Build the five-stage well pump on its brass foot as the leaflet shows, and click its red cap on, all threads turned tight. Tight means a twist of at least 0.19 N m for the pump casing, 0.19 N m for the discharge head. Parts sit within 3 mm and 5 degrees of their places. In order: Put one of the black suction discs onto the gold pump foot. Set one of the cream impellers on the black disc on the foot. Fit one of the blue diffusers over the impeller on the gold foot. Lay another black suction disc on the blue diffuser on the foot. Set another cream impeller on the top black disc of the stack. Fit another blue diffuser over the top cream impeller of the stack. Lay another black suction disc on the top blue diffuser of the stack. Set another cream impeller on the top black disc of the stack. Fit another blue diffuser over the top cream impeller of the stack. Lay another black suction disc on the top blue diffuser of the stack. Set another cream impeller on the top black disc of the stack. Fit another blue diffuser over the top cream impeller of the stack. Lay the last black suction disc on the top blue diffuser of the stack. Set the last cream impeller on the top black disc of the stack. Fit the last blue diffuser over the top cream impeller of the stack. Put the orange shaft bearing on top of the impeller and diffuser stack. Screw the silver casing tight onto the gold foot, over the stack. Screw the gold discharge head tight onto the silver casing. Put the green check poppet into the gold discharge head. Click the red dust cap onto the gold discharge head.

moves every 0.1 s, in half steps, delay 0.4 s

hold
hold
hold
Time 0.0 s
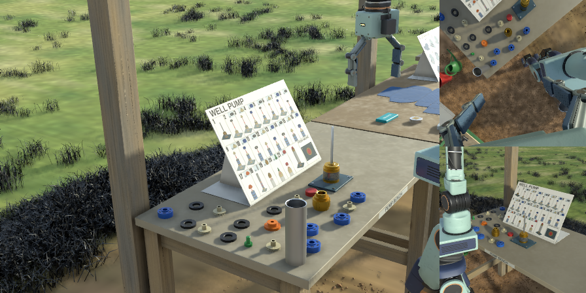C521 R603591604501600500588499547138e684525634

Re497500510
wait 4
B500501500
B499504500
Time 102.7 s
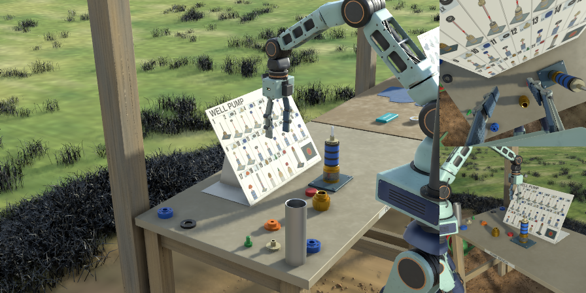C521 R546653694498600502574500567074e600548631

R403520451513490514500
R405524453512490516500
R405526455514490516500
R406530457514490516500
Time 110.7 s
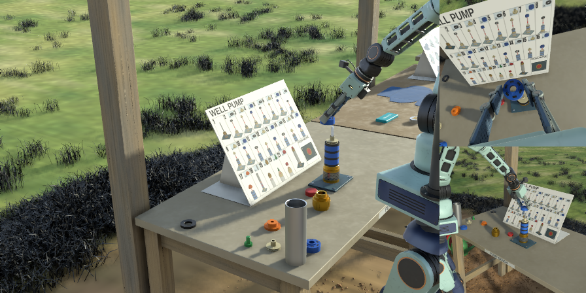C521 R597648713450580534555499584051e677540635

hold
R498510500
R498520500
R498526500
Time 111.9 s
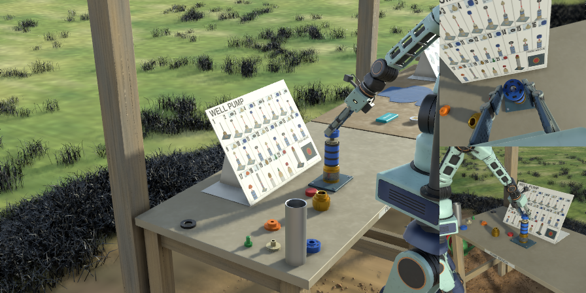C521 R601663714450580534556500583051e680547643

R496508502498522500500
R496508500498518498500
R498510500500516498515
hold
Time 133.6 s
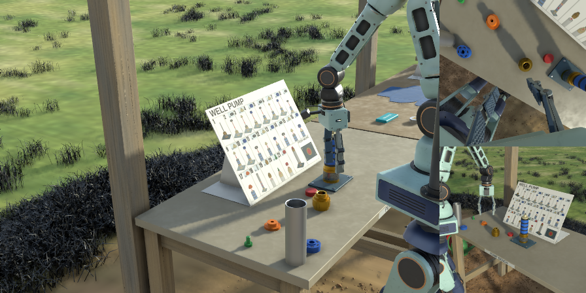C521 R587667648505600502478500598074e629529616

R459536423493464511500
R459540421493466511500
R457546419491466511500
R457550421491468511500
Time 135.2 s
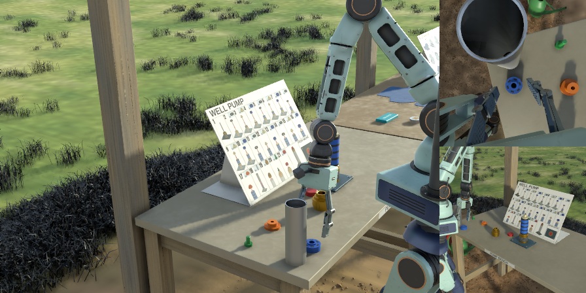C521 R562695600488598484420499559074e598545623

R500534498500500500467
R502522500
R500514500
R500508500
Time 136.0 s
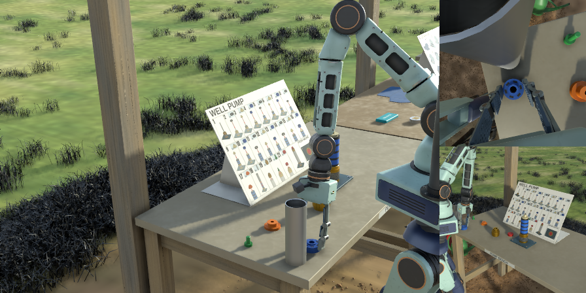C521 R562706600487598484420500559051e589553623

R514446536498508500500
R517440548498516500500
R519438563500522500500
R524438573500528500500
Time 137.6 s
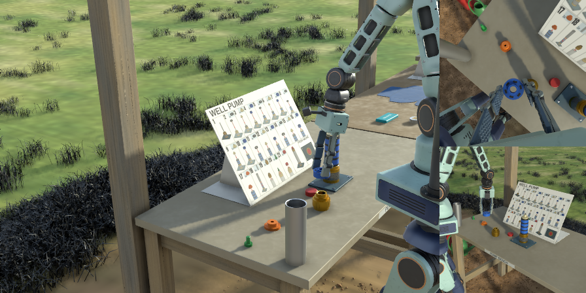C521 R578668649480598495474500597051e637531624

R528466586500536500500
R528468588500536500500
R528470592500536498500
R529472596500536498500
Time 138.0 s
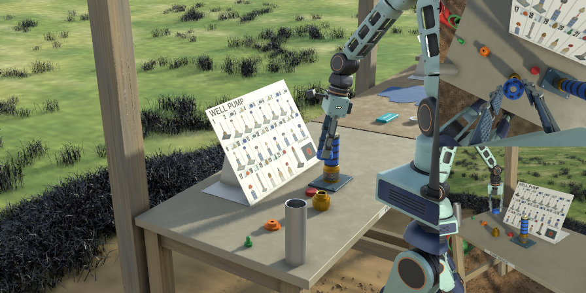C521 R584660666480598500502500600051e640529622

R531476596502534500500
R531480596502532500500
R530484588502526500500
R525492577502522498500
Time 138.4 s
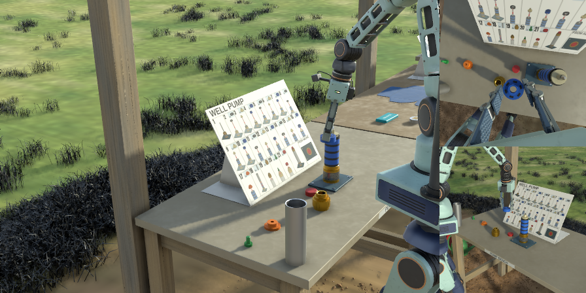C521 R590652686481598505529500596051e642530624

R521498563502518498500
R515502548500512500500
R507502525
R503500508
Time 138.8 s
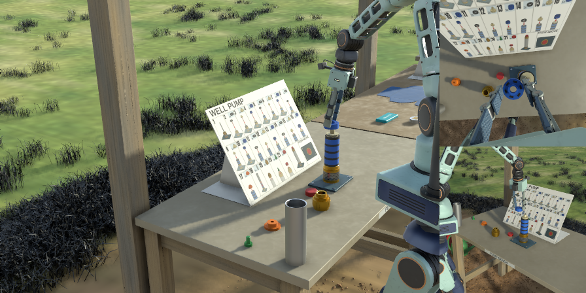C521 R597648706482598510549500587051e642533632

hold
hold
R500500500
hold
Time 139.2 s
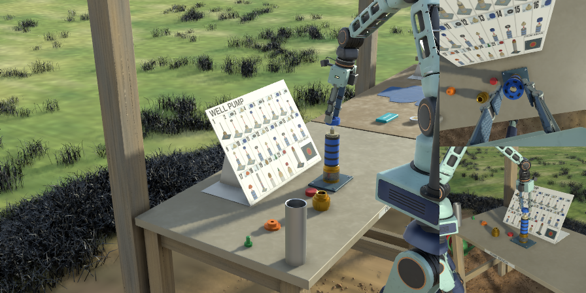C521 R600648715483598511556501583051e642536638

R500504500
R500514500
R500520502
R500522502500502500500
R500522500
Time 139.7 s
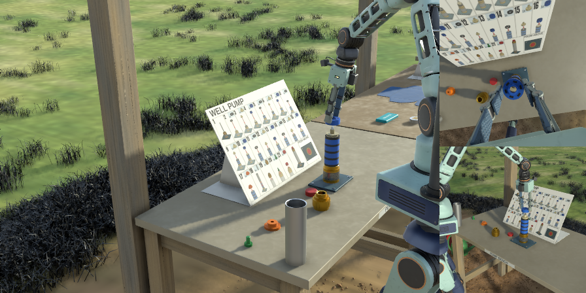C521 R600648715483598511556500583051e642536638

R500522500
R498522502500502500500
R496520502500508500500
R498514500500514500500
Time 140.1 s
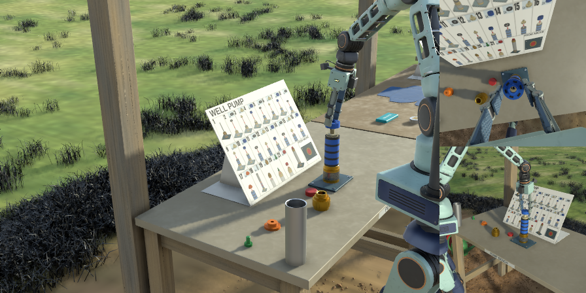C521 R600652715483598511556500583051e642537640

R504508496502522500500
R504508496500524500500
R500502500500522500500
R498506502498520498500
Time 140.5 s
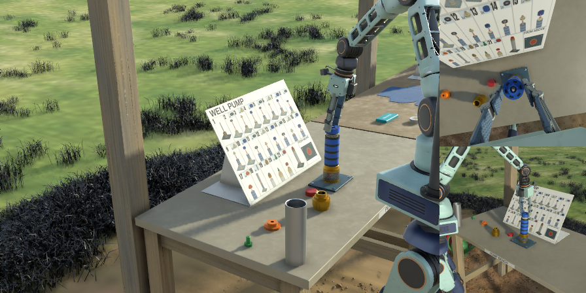C521 R599657715484598511559501581051e641539642

R498512500500518498500
R500512500500514500515
hold
hold
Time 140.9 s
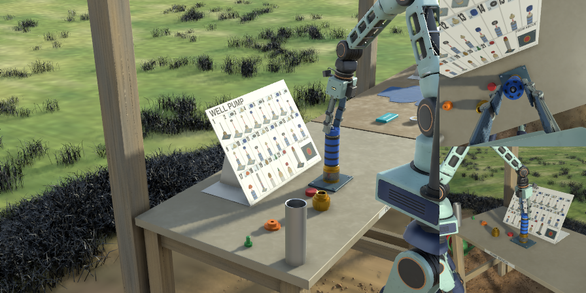C521 R600658715486598515572500569051e638538641

hold
hold
hold
R510490479
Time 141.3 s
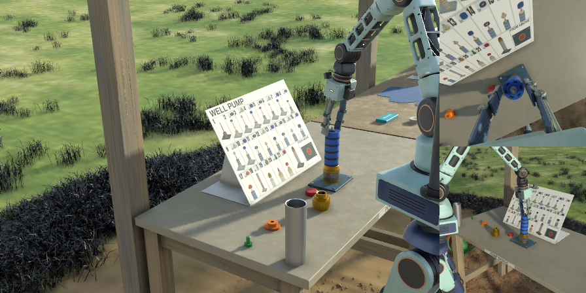C521 R599660715487598515578500563063e637539641

R517480456
R513478437
R498486429498498498500
R477498421496496496500
R460506413494496495508
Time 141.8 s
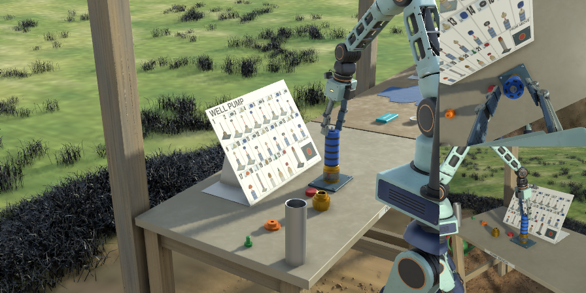C521 R600659714487598515577500563066e637538639

R448514413494496497500
R441520417494496497500
R438526424494496495500
R436530428494496495500
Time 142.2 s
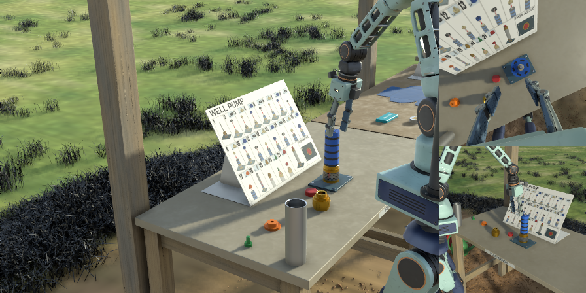C521 R599657696489598514576499564066e637531626

R434534430494496497500
R431534432494496497500
R429536433494496495500
R429538435496496496500
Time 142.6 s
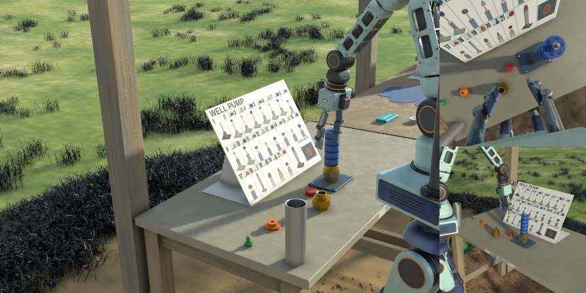C521 R587661680491599511575499566074e633531623

R431542438496496498500
R430542442496496498500
R432546442494496497500
R430548442494494497500e438538513
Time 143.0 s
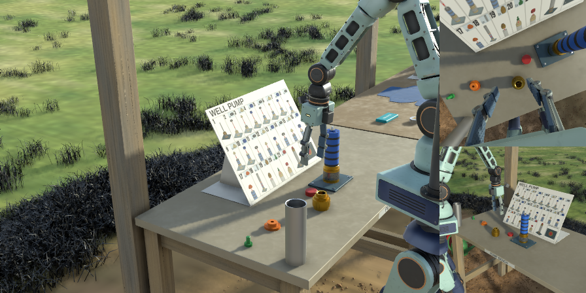C521 R572668665494600507573499568074e623534625

R432552442496496498500
R434554444496496498500
R445552453
R454550460498498500500
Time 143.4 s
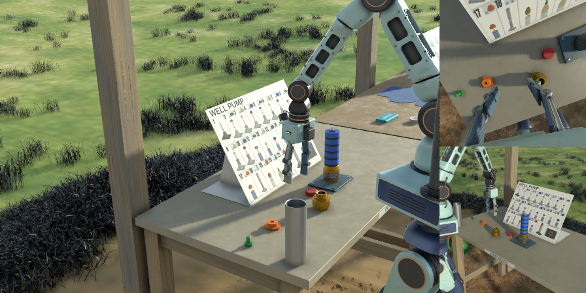C521 R557678652497600504571499571074e609540626

R465544468
R476536477498498500500
R489520489
R498506498
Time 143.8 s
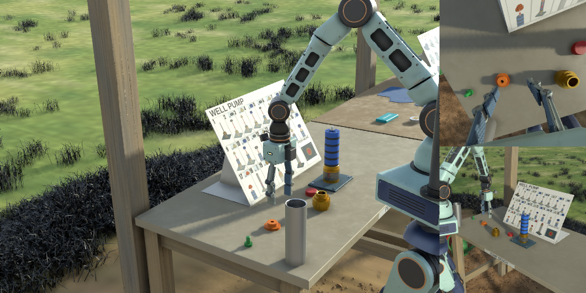C521 R543689640499600502569499573074e594550626

R500500500
hold
R500504500
R500522500
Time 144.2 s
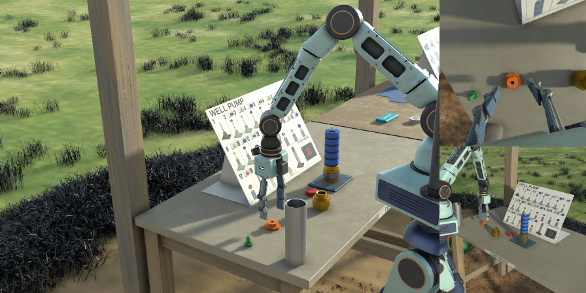C521 R537697635500600500568500573074e587556626

R500544500500500502500
R498546502
R500536500500500500467
R500522500
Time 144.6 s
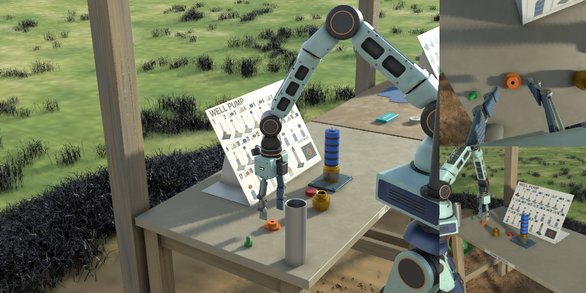C521 R537697635500600500568500573074e587556626

R500516500
hold
hold
hold
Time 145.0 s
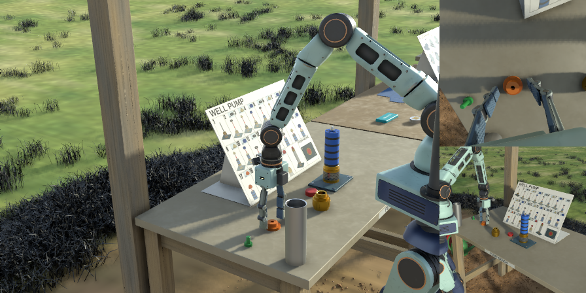C521 R537706635499600500568500573073e582562627

hold
hold
R505482507
R512460517
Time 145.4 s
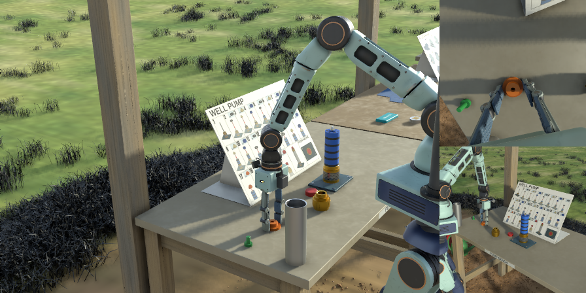C521 R537708635499600500568500573050e581563627

R521444529
R530440536
R539434549500500500500
R544432557
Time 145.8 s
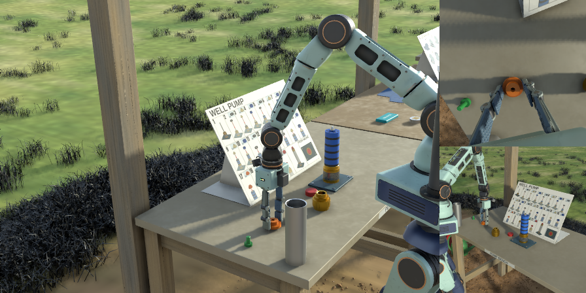C521 R538705636499600500568500573049e582562627

R547432562
R551436564
R551440566
R554442571
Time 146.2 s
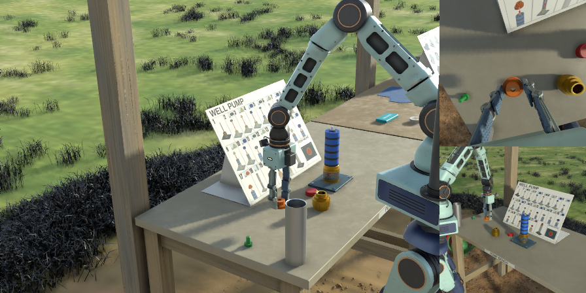C521 R545691645499600501568500573049e593552630

R554444571
R556444573
R556448571
R558450575
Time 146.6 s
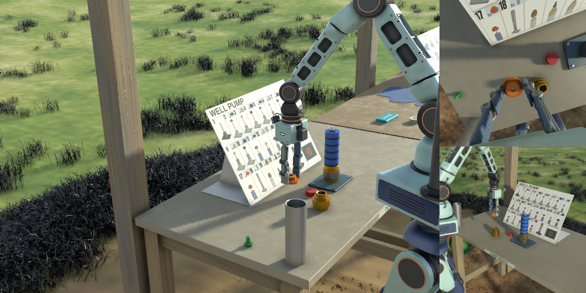C521 R556678660499600501568500573049e608544633

R558454575
R560456577
R560460577
R559460579
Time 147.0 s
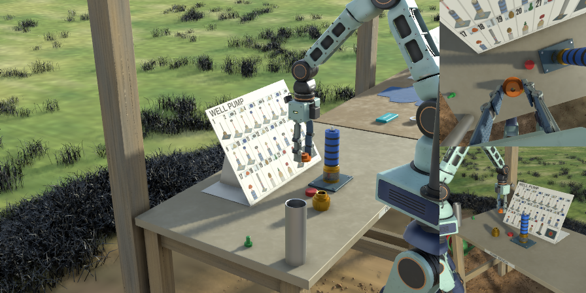C521 R569666675499600500568500573049e620539634

R560466577
R562472578
R556480573
R547488562
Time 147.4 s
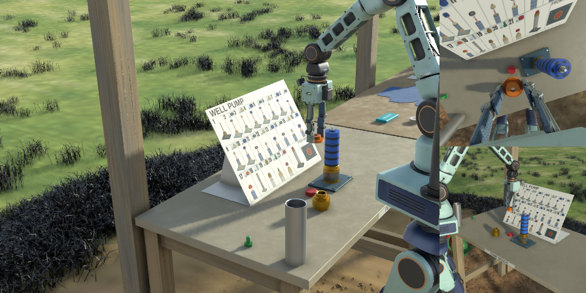C521 R582656692499600500568500573049e628537636

R540494553
R530502538
R518502522
hold
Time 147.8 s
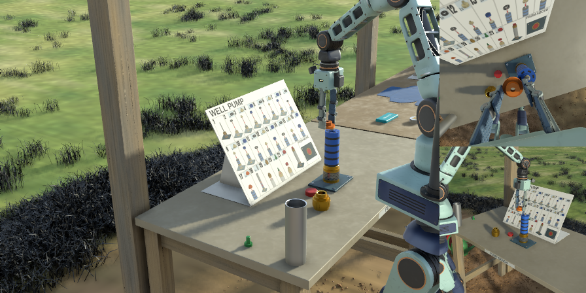C521 R595650708499600500568500573049e633539640

hold
hold
R498510500
R498520500
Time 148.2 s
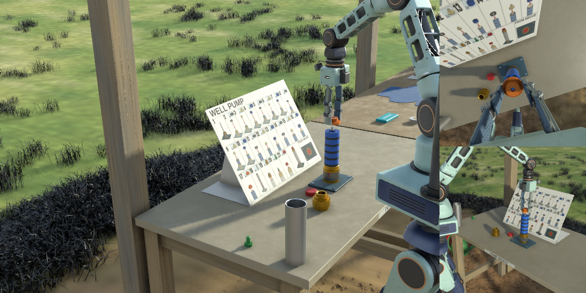C521 R600650715499600500568500573049e635541645

R498520500500498500500
R500514500
R500516498
R500522500
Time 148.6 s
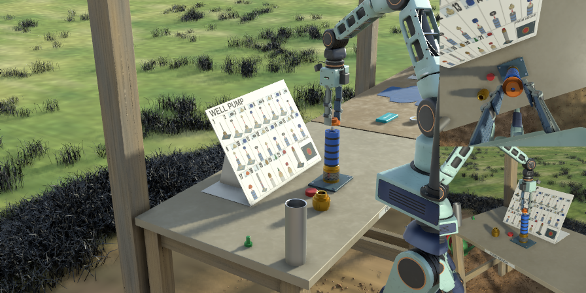C521 R600652715500600500568500573049e634542645

R500520500e505508513
R500512500500500500516
R500504500
hold
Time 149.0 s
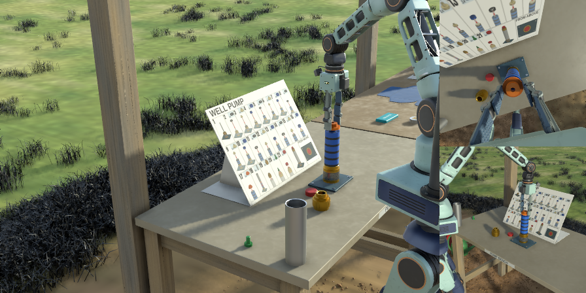C521 R600656715500600501567500574049e634543646

hold
hold
hold
R508478483
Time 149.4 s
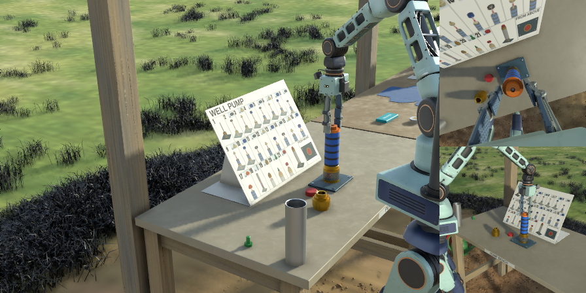C521 R600658715500600501567500574064e635544648

R513456461
R509444437500496500500
R499448421498494500500
R484458412498494500500
R475464404498492500500
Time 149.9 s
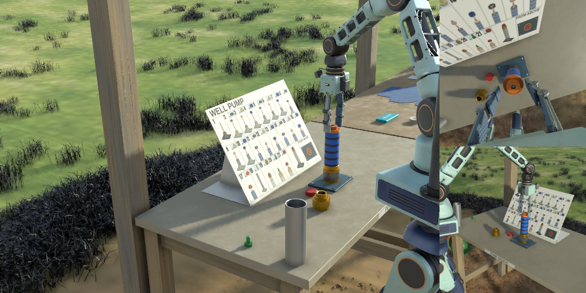C521 R601653711500600501567500574066e636540643

R471470404498490500500
R465476401498490500515
R461482401500492500500
R459486401498490500500
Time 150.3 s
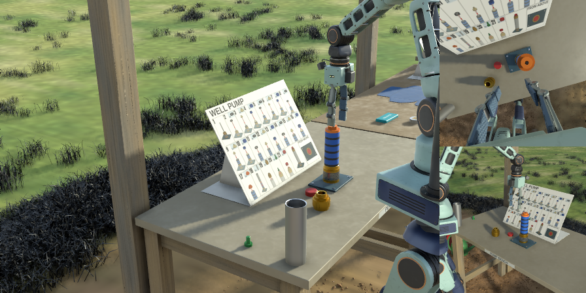C521 R599645695499600501564500577066e638533630

R457490400498490500500
R457494404498490500500
R457496404498490500500
R455498404498488500500
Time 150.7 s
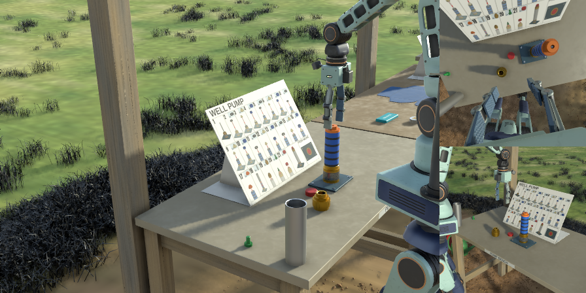C521 R592640673499600502559499581081e639527614

R455502404498488500500
R453504404498490500500
R452506406498490502500
R453510404498490502500
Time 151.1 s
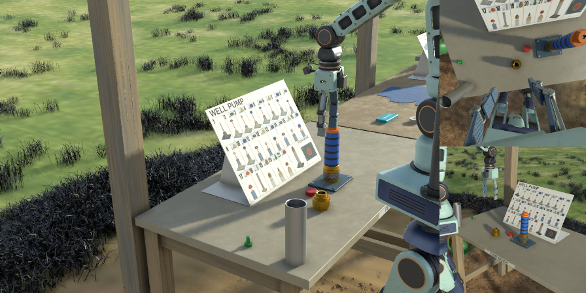C521 R582639652500600501552499585081e640526603

R453514404498490500500
R452516406498490500500
R452520410498490502500
R452524408498490502500
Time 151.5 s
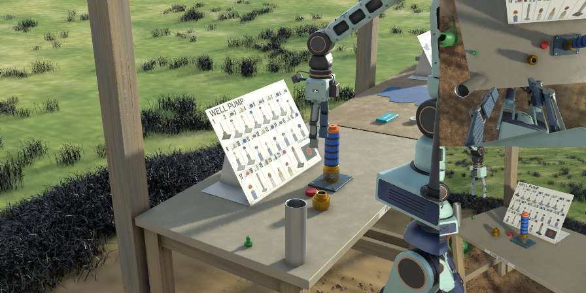C521 R572640631500600501545499589081e640525598

R454530410500490500500
R454536412500492502500
R461540423498494502500
R467542436498494502500
